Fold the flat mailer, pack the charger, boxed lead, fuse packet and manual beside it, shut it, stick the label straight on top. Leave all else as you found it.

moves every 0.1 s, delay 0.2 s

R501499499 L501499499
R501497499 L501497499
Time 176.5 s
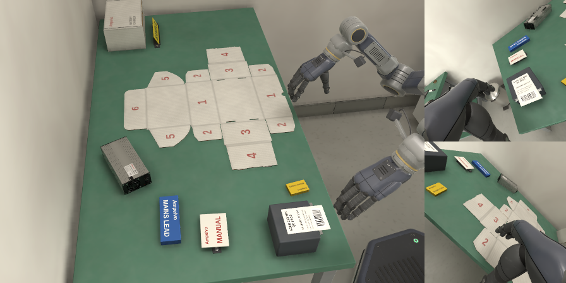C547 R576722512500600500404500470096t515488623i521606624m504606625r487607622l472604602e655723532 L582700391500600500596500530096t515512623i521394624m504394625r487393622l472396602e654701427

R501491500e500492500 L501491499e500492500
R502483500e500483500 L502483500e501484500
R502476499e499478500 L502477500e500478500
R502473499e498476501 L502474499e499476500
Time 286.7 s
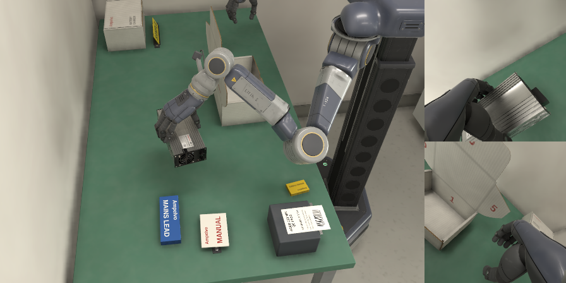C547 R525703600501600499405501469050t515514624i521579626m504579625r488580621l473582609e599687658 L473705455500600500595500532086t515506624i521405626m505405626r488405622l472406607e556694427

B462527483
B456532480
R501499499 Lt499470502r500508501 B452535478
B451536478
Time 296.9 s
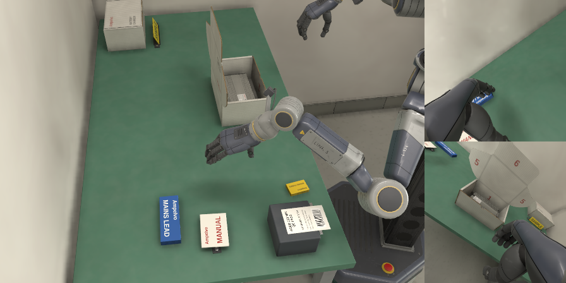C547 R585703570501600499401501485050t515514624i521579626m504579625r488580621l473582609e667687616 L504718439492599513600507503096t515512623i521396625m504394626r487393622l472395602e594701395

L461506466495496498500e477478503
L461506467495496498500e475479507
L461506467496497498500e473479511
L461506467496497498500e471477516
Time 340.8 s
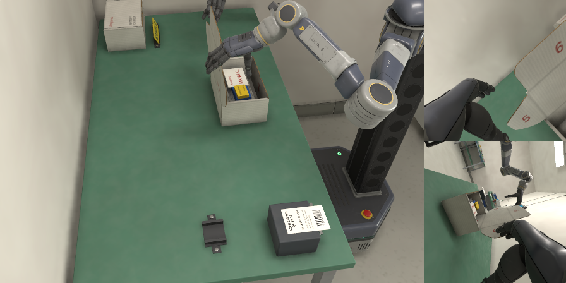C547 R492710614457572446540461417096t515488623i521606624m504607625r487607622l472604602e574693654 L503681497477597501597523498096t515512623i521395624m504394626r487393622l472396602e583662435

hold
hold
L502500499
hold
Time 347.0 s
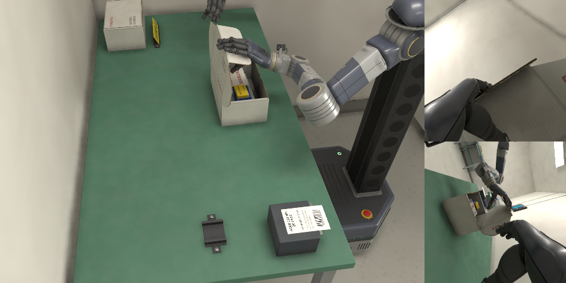C547 R493710614457572446540461417096t515488623i521606624m504607625r487607622l472604602e574693654 L512704539409542503542591499096t515512623i522388622m504394626r487393622l472396602e569689460

L530514492500499483500i497512505e508507495
L528514495500499484500i496514505e506509499
L526514497499498484500i495515505e504511503
L524508499499499484500i497512504e503511505
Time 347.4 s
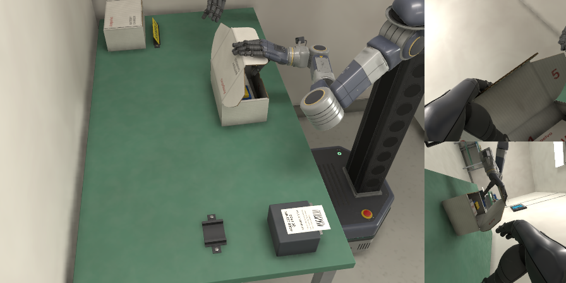C547 R492710615457572446540461417096t515488623i521606624m504607625r487607622l472604602e574693654 L526708538421562503562579498096t515512623i524388622m504394626r487393622l472396602e571692459

L513484501499500487500i498507502e497501504
L501460501500502490500i499503501e493490502
L497453496500504491500e494484495
L499459487499505491500i501499500e500483485
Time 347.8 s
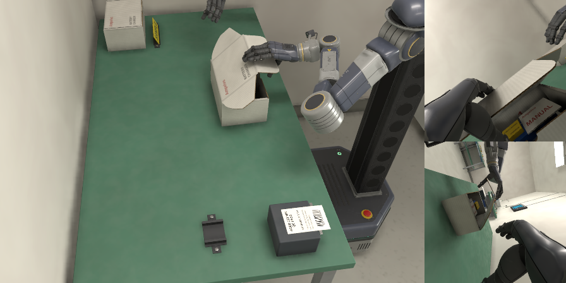C547 R492710614457572446540461417096t515488623i521606624m504607625r487607622l472604602e574693654 L534706538436577502577564498096t515512623i519401626m504394626r487393622l472396602e570692461

L504474471498508489500i501496499e520487464
L508487458498511488500i502494498e544490444
L511492452498512487500i501494498
L512493452497512487500
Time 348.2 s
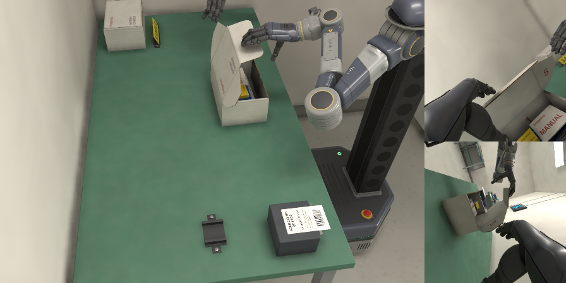C547 R492711615457572446540461417096t515488623i521606624m504607625r487607622l472604602e574693654 L534692530450586506585551488096t515512623i520399626m504394626r487393622l472396602e579686446

L510495455497513490500
L506497459496514493500
L503498463496515497500
L500500466495516502500
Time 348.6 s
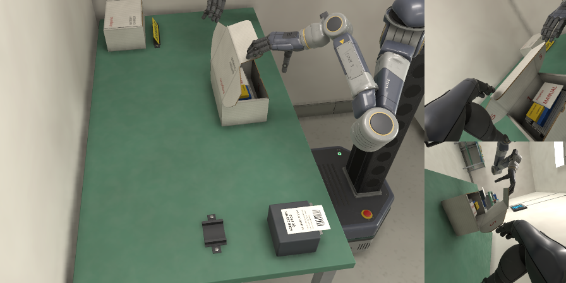C547 R492710614457572446540461417096t515488623i521606624m504607625r487607622l472604602e574693654 L539690510466594510588535469096t515512623i521397625m504394626r487393622l472396602e608684428

L499502467495516505500e545508498
L498502468495516505500
L497502468495517506500
L497502469495517506500
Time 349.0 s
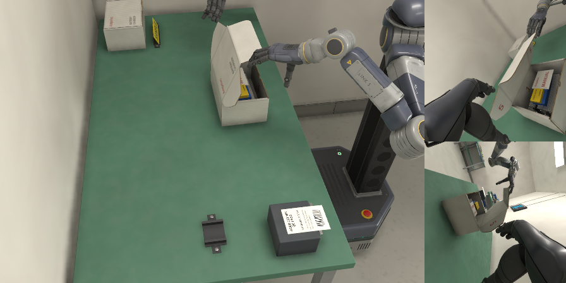C547 R492710614457572446540461417096t515488623i521606624m504607625r487607622l472604602e574693654 L538690495465593511577535447096t515512623i521397625m504394626r487393622l472396602e627687427

L498501469494517506500
L498501469494517506500
L497503470495517507500
L495505472495517507500
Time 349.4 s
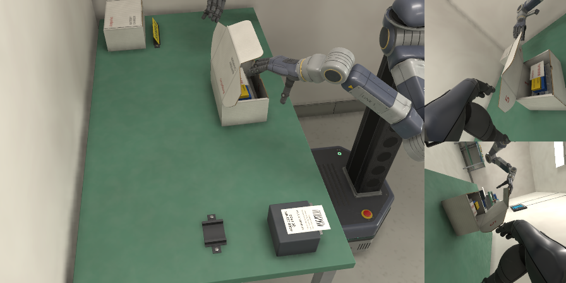C547 R492710614457572446540461417096t515488623i521606624m504607625r487607622l472604602e574693654 L536690481460591513557536426096t515512623i521397625m504394626r487393622l472396602e632692429

L491509477495516507500
L487513483497515508500e486505502
L484519490499515510500e484509505
L481523495499515511500
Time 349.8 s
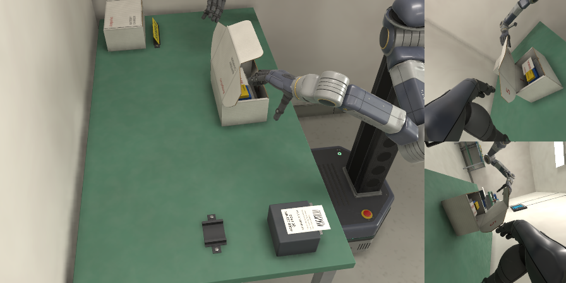C547 R492710614457572446540461417096t515488623i521606624m504607625r487607622l472604602e574693654 L533693470454587519533536413096t515512623i521397625m504394626r487393622l472396602e628695430

L479524497499515511500
L479524496500514511500
L479524496500514511500
L480522496499513510500
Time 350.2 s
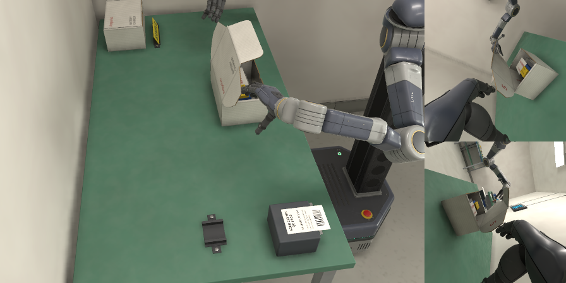C547 R492710614457572446540461417096t515488623i521606624m504607625r487607622l472604602e574693654 L523703467446579530506539408096t515512623i521397625m504394626r487393622l472396602e618700434

L488513498500508507500
L497504499500503503500
hold
hold
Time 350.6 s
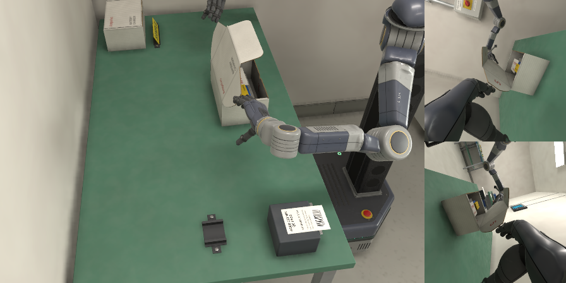C547 R492710614457572446540461417096t515488623i521606624m504607625r487607622l472604602e574693654 L516711466442572539487539409096t515512623i521397625m504394626r487393622l472396602e611701436

hold
hold
hold
hold
hold
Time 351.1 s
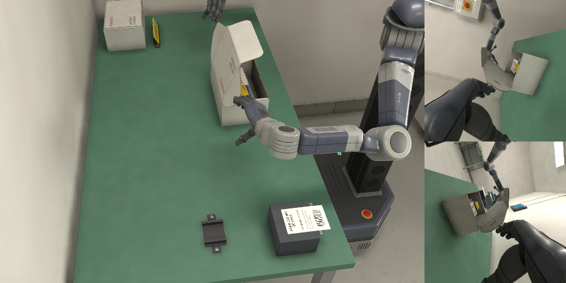C547 R492710614457572446540461417096t515488623i521606624m504607625r487607622l472604602e574693654 L516710466442572539487539409096t515512623i521397625m504394626r487393622l472396602e611701436

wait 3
R504504490 L500504510e501501501
R507508481 L500508520
R508507482 L502507520
R508504488 L503504515
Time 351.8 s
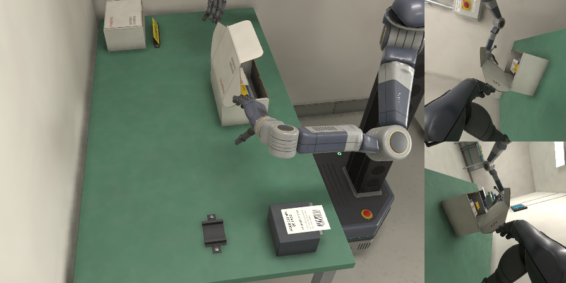C547 R494712610457572446540461417096t515488623i521606624m504607625r487607622l472604602e576696654 L516712471442572539487539409096t515512623i521397625m504394626r487393622l472396602e611702437

R510504493 L506503510
R512504494 L510503509
R514502492 L512502511m501495499
R516499489m501507499e511506502 L513500515m501492499
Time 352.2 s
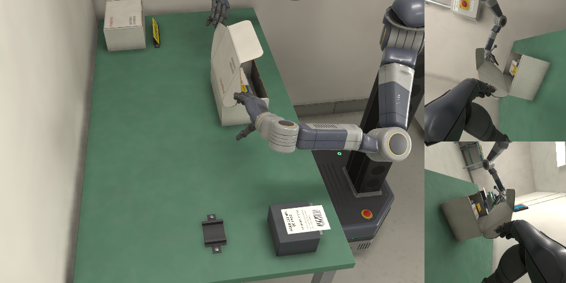C547 R497714606457572446540461417096t515488623i521606624m504600626r487607622l472604602e580700653 L518714475442572539487539409096t515512623i521397625m503400626r487393622l472396602e614705439

R519498484m501512499e513507502 L514498521m501488498
R521498480m501515498 L514498526m500486498e510506503
R521500478m500513498 L514500526m500489498
R520501477m499510498 L513501526m500492498
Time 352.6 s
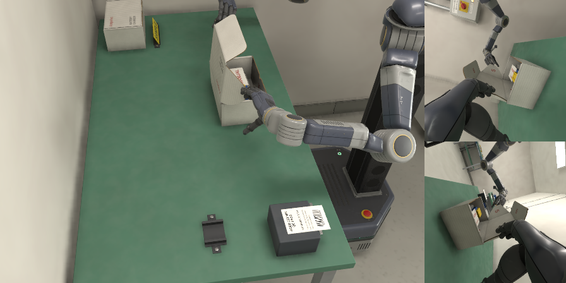C547 R505714601457572446540461417096t515488623i521606624m505604626r487607622l472604602e586704654 L524714483442572539487539409096t515512623i521397625m505395625r487393622l472396602e619708441

R517500476 L510501527m500495499
R515500475m499504499 L506500527
R512501474m499502500e504507495 L503501528m499498500e498503504
R509503475m499500500e502505496 L501502527m499499500
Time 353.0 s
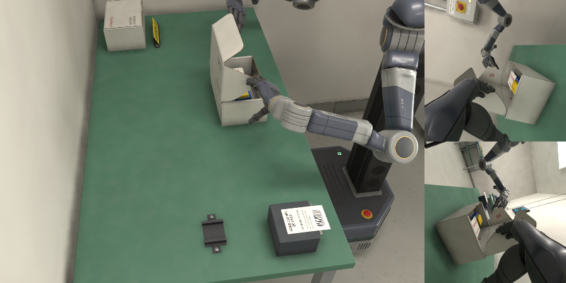C547 R512714590457572446540462417096t515488623i521606624m504611624r487607622l472604602e591709651 L528714495442572539487539409096t515512623i521396625m505389624r487393622l472396602e621712444

R509508481m499499500 L503507521m499500500
R511513487m500498500 L506513515500500500500m499501500
R512518494 L510518508
R512520502m500497501 L513520501m500503501
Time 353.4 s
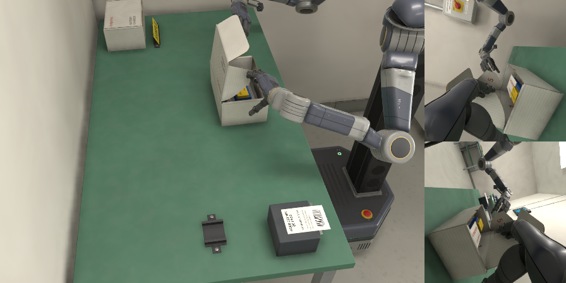C547 R516718582457572446540461417096t515487622i521606624m503610624r487607622l472604602e594713648 L529718505442572539487539409096t515512623i521396625m504390625r487393622l472396602e622715447

R510512516m500497501 L515513487m501503501
R508503529 L516504475
R507499534e508493510 L516500470r501499499e515496496
R506499533m501500500 L515499471m500501500e513494494
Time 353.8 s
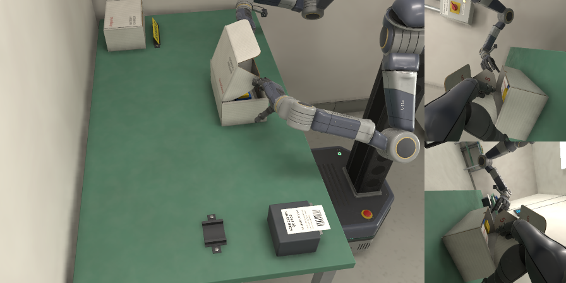C547 R521723588457572446540461417096t515488623i521606624m503607625r487607622l472604602e601716647 L535723500442572539487539409096t515512623i521396625m504393625r487394622l472396602e630719451

R504499520 L510499482
hold
R500500500 L500500499
hold
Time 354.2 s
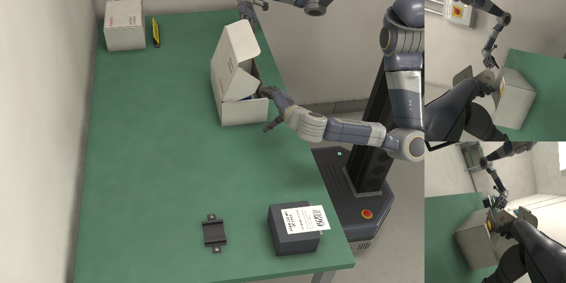C547 R522723597457572446540461417096t515488623i521606624m504607625r487607622l472604602e603714650 L539723492442572539487539409096t515512623i521396625m504394625r488393621l472396602e634717450

Lr499500500
hold
L502499500
L501498500
hold
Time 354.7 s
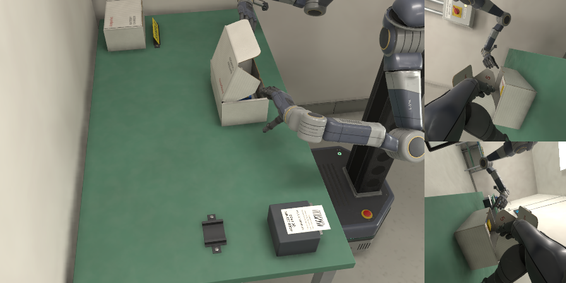C547 R522723597457572446540461417096t515488623i521606624m504607625r487607622l472604602e603714650 L539723492443572539487538409096t515512623i521396625m504394625r487393621l472396602e634717450

hold
L501500500
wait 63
L501485502499494495500t500493502i500507501m500507500r500509500l500505503
L500470503499487490500t500488502i500512501m500512500r500513500l500509505
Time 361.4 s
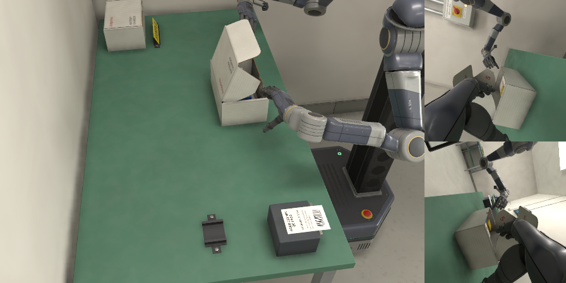C547 R522723597457572446540461417096t515488623i521606624m504607625r487607622l472604602e603714650 L539723492443572539487539409096t515512623i521396625m504394625r487393621l472396602e634717450

L500464504499485489500t500489501m500512500r500513500l500509505
L500464504499485489500t500489500m500512500r500513500l500510504e494480478
L500465503499484489500t500491500i500506499m500512500r500513500l500510503e491475475
L500466503499484489500t499489500i500509500m500512500r500513500l500513501e487471475
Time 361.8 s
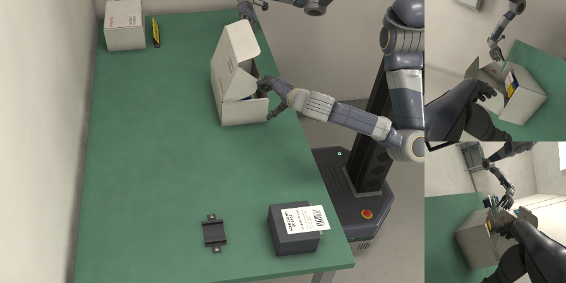C547 R522723597457572446540461417096t515488623i521606624m504607625r487607622l472604602e603714650 L538709493448582525513536408077t516500625i521408626m504407625r487408621l472407608e632711442

L499466504500485489500t500489500i500510500m500512500r500512500l500509500e482467475
L499466504500485489500t500491500i500510500m500505500r500505500e479463476
L499466503499485490500t500491500i500508500m500505500r500504500e477459478
L499466503499485490500t500498500m500504500l499501500e475455481
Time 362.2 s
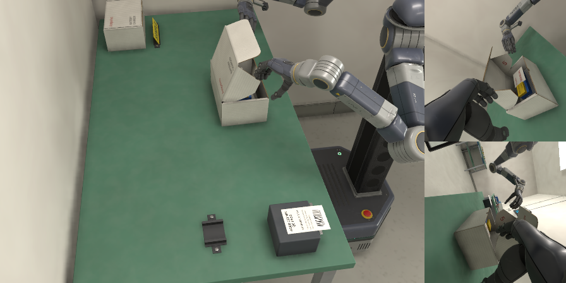C547 R522723597457572446540461417096t515488623i521606624m504607625r487607622l472604602e603714649 L538694494459590513540530413052t515487625i521419626m504421626r487422621l473421610e624696431

L498467505500484489500t500497500e473453485
L497471509500484489500t500498499i500503499m500501499e472452490
L495479517500484490500i500501500m499500500l500501500
L492486525501483491500t500499500
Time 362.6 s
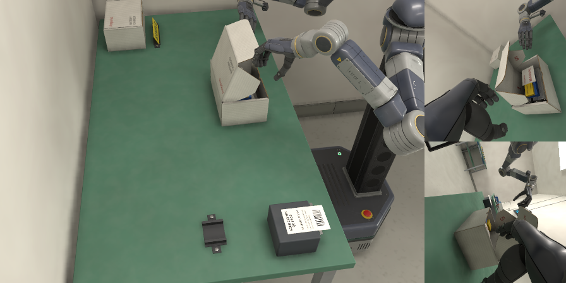C547 R522723597457572446540461417096t515488623i521606624m504607625r487607622l472604602e603714650 L537680496472596503563521425043t515483625i521425626m504425625r487424621l472422610e612675424

L490493531501482492500
L489497535501482493500
L488498536502483493500m501500500e457463523
L488498536502483493500
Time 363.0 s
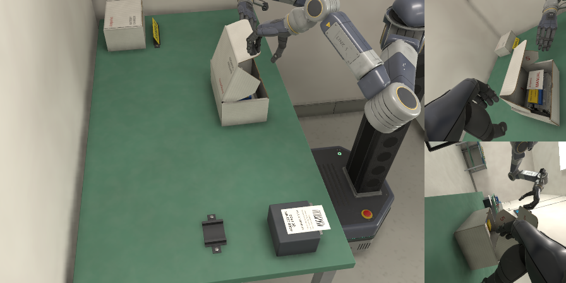C547 R522723597457572446540461417096t515488623i521606624m504607625r487607622l472604602e603714650 L533677509484599498582512445042t515482625i521425626m503424625r487424621l472422609e594657429

L488498536501482493500
L488499536501482493500
L488499536502483493500
L488500535501484493500e470481541
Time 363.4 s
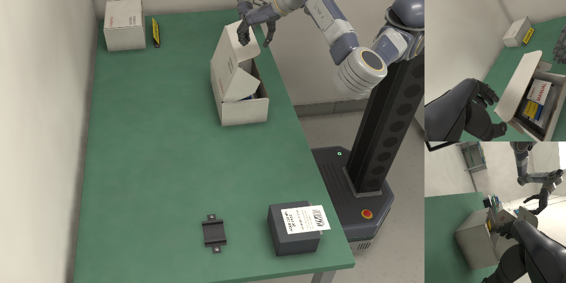C547 R522723597457572446540461417096t515488623i521606624m504607625r487607622l472604602e603714650 L527676525497600497595502469042t515482625i521425626m504424625r487424621l472422609e576643444

L487508528501486493500
L487517520501489495500
L488526509501494497500
L490532501
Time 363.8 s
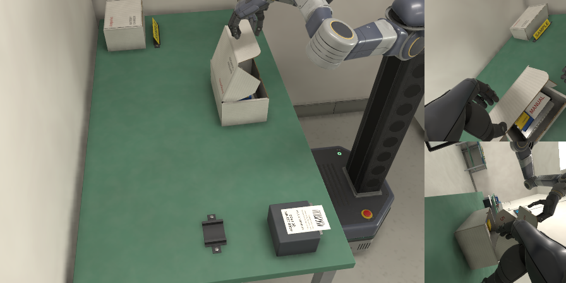C547 R522723598457572446540461417096t515488623i521606624m504607625r487607622l472604602e603714650 L522680538507600499599493490042t515482625i521425626m504424625r487424621l472422609e565639459

L491533497500500500500e497516498
L493531497500500501500e498514498
L501535496499500504500i501493501e500514495
L508538496499500507500m499495502
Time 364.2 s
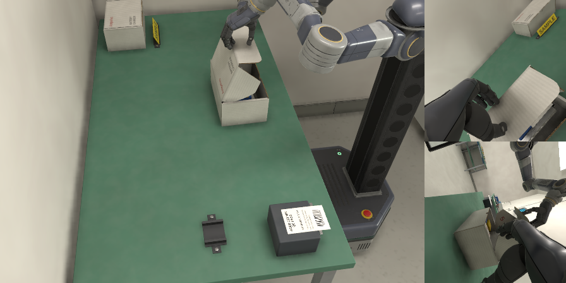C547 R523723597457572446540462417096t515488623i521606624m504607625r487607622l472604602e603714649 L517689539505600501600495491034t515482625i520435623m504430623r487424621l472422609e563644460

L514540497500500510500i501485503m499491504
L510525495501499516500m500498501
L513519496501500517500i501476506
L516516500501500518500i500485503
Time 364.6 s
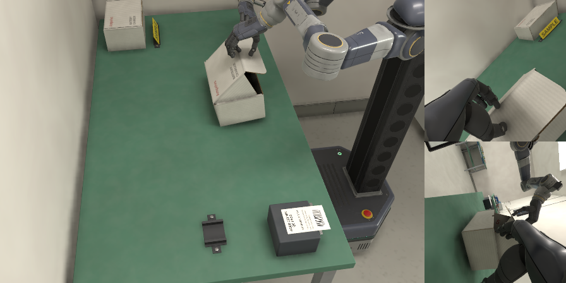C547 R522723597457572446540461417096t515488623i521606624m504607625r487607622l472604602e603714650 L520701539486599501599514491039t515482625i521432623m504424626r487424621l472422609e564649457

L518514502502500519500i500499501e496513504
L518515502502500519500i500504500e494517508
Re499498500 L515517502502500519500e492521513
Re501496499 L512518501502500519500t501500500i500503500e491523516
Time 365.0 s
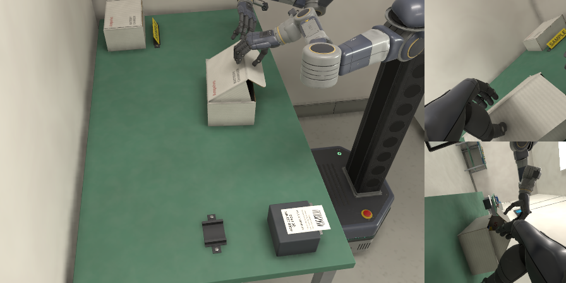C547 R522723597457572446540461417096t515488623i521606624m504607625r487607622l472604602e602715650 L526707539459591503591541492044t514482625i521421626m504424626r487424621l472422609e562655459

L512519501502500518500e492526518
L513519502501500514500e493525519
L512514502500500504500
L509510501499500493500
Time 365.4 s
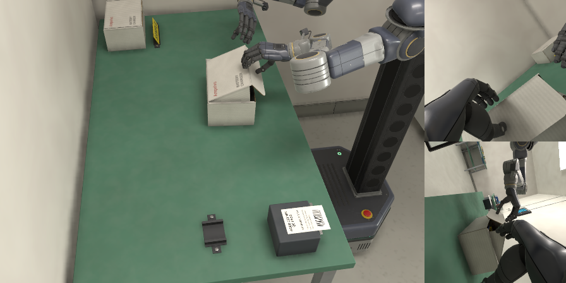C547 R522723597457572446540461417096t515488623i521606624m504607625r487607622l472604602e603714650 L530715540437578506577563493042t515481624i521424626m504424626r487424621l472422609e558666466

L507507500499500486500
L506504499499500483500i500502499m500501499e504492490
L506503500498500481500
L506504500498500481500i500503499m500503499
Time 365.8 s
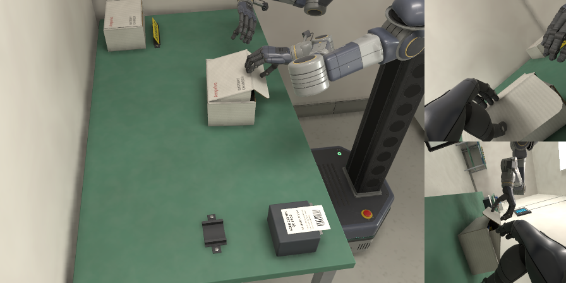C547 R522723597457572446540461417096t515488623i521606624m504607625r487607622l472604602e603714650 L533719541452588504587548492044t515482624i521423626m504423626r487424621l472422609e559666464

L504506500498500481500
L503509500498500481500e503496492
L502513500499500482500i500500501e502497496
L502515500499500484500m500503500e501500498
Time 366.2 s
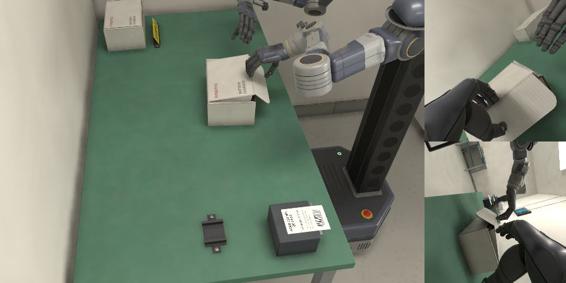C547 R522723597457572446540461417096t515488623i521606624m504607625r487607622l472604602e603714650 L536722541479598501597521491042t515482624i521425625m504424625r487424621l472422609e561664461

L502509500499500490500i500499500e500500498
Li500499500
Lm500499500
hold
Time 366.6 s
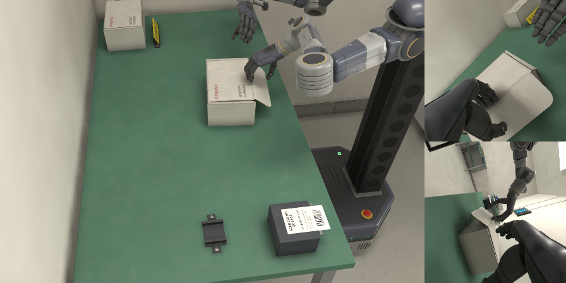C547 R522723597457572446540461417096t515488623i521606624m504607625r487607622l472604602e603714650 L537725541493600501599507491041t515482625i521424625m504427625r487424621l472422609e561663461

hold
Li501501501m500499500
hold
hold
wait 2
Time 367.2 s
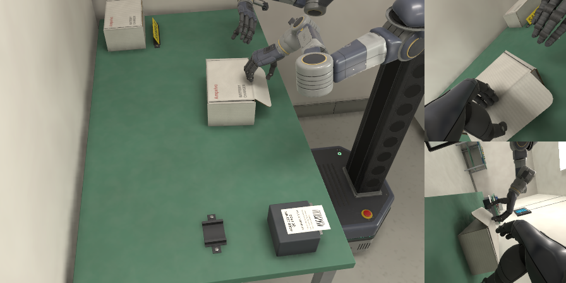C547 R522723597457572446540461417096t515488623i521606624m504607625r487607622l472604602e603714650 L536724541493600501599507491042t515482625i521424625m504425625r487424621l472422609e561663461

hold
Li501501500
hold
hold
Li501502501
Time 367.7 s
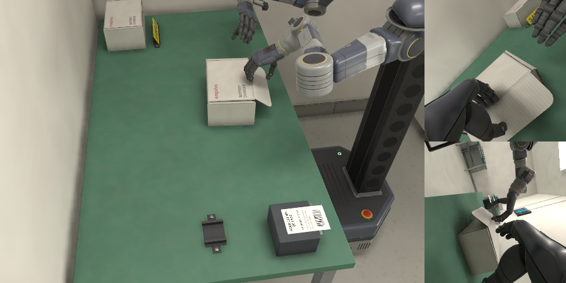C547 R522723597457572446540461417096t515488623i521606624m504607625r487607622l472604602e603714650 L536725541493600501599507491042t515482625i521424625m504425625r487424621l472422609e561663461

hold
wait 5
Li502501500
hold
hold
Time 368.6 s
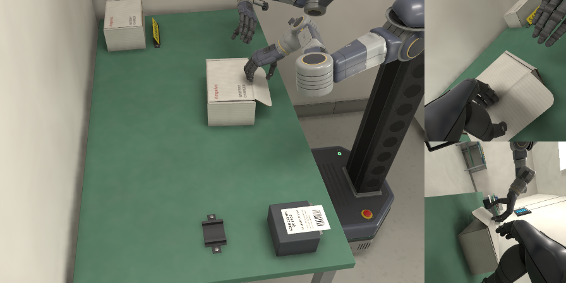C547 R522723597457572446540461417096t515488623i521606624m504607625r487607622l472604602e603714650 L536724541493600501599507492042t515482625i522425625m504425625r487424621l472422609e561663461

Li501501500
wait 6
Li500502500
hold
Li500502501
hold
hold
hold
hold
hold
